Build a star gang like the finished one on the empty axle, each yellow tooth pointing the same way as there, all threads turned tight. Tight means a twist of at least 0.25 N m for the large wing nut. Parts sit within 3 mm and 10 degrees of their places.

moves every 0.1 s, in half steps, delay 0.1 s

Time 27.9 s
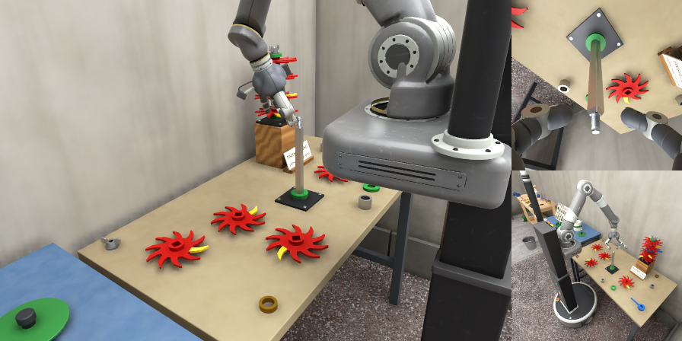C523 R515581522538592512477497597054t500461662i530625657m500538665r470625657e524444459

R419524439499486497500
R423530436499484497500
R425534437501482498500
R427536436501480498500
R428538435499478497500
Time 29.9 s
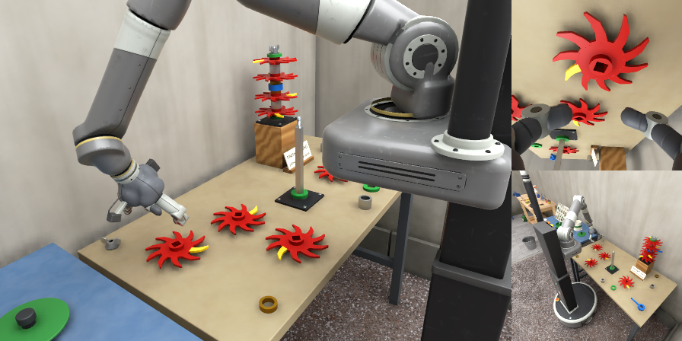C523 R435621455528586542418500557054t500461662i530625657m500538665r470625657e478486425

R490522497
hold
hold
hold
R500500500
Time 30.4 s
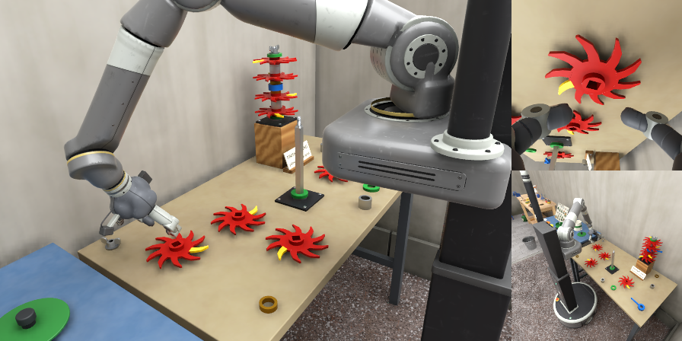C523 R433625454527587542417499556054t500461662i530625657m500538665r470625657e477489425

R501502503t500502497m500496495
R503514506t500502498m500497499r500499501
R510528512t500506497i500495504m500491498r500495504
R513542518t500502498i500499500m500499499r500499500
R517552523t500503500i500497503m500493497r500497503
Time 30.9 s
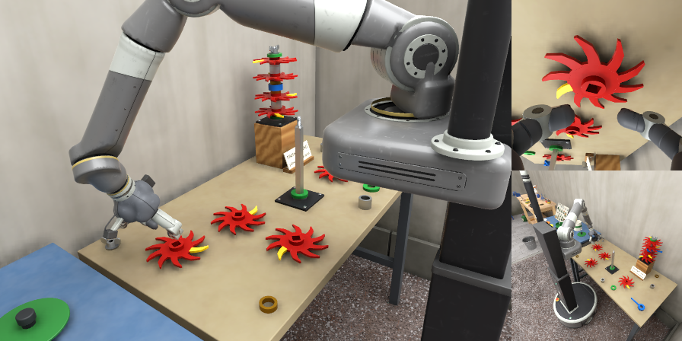C523 R435631456527587542417499556043t500465659i530622659m500531662r470622659e475492426

R517552523t500498500i500503498m500503499r500503498
R516548522t500499499m500503499
R509534516
R506520510
R504508505m500501500
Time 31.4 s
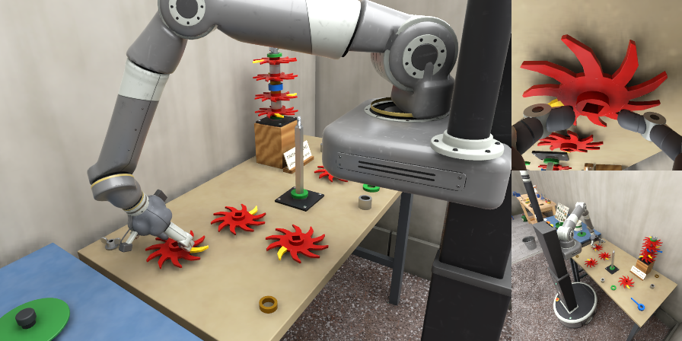C523 R438642461527587542417499556046t500464658i530625657m500533660r470625657e473500428

R502502501
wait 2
R499500497t500504500m500495500
R500500496
Rt500503500m500495500
Rt500506500m500495500
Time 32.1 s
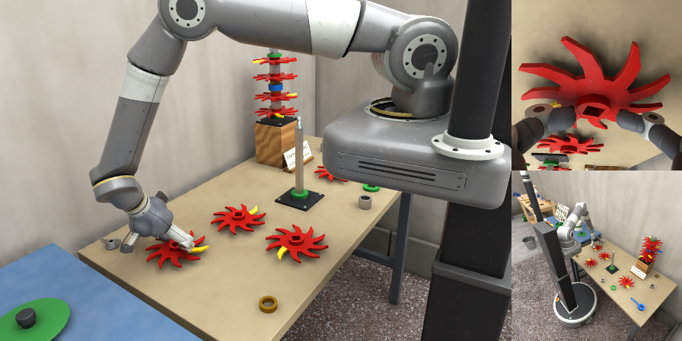C523 R438643461527587542417499556040t500467658i530625657m500530660r470625657e473500428

Rm500495500
Rt500501500m500495500
Rt500499499m500495500
Rt500500499m500499500
Rt500507496i500498502m500490495r500498502
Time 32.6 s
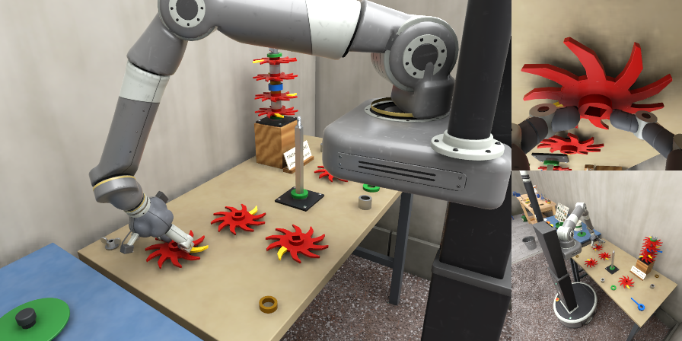C523 R438642461527587542417499556032t500469658i530625657m500524660r470625657e473500428

Rt500515494i500495504m500480489r500495505
Rt500520491i500491507m500472483r500491507
Ri500492506r500492507
Rt500521490i500492506m500470482r500492506
Ri500492505r500492506
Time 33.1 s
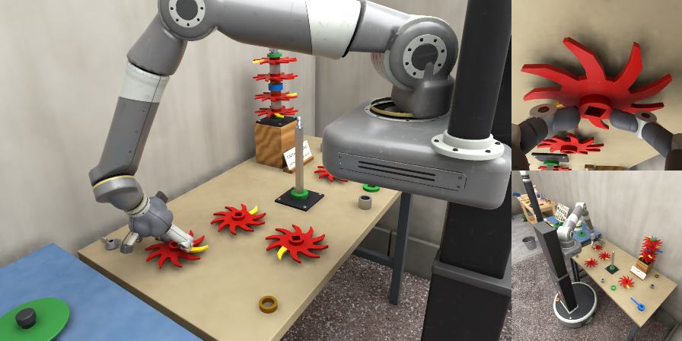C523 R438642461527587542417499556031t500470658i530615664m500524660r470616665e473500428

R503498499i500492505r500492505
R502496501i500492505m500469481r500493505
R500492500i500492505r500494503
R502484501i500492505r500496502
R504470502i500493504r500499500
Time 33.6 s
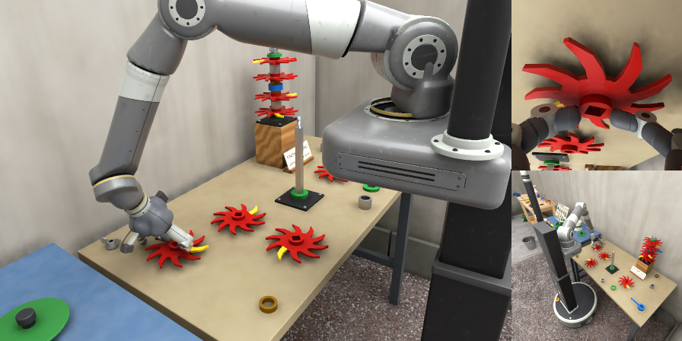C523 R439642461527587542417499556031t500470660i530603672m500524661r470604672e474498428

R513452509t500521488r500496502e514454512
R525434518500502500500
R540426531500508500500
R552426539500516500500i500499500r500496502
R558430544500522500500
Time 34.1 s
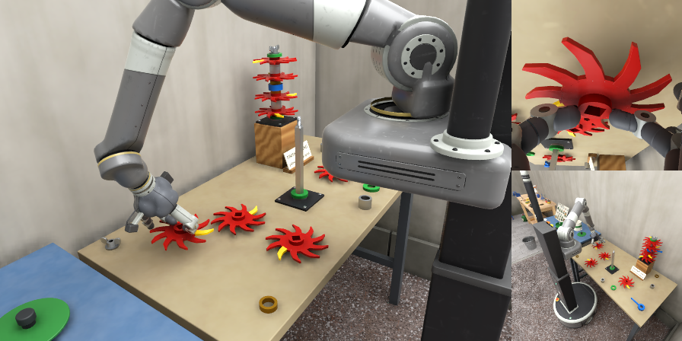C523 R446627466528587541419498559030t500470660i530598676m500524661r470600674e480481432

R560430545499524497500i500498500
R560430545499528497500
R560432545500530500500
R559432547501532498500
R559432547501534498500
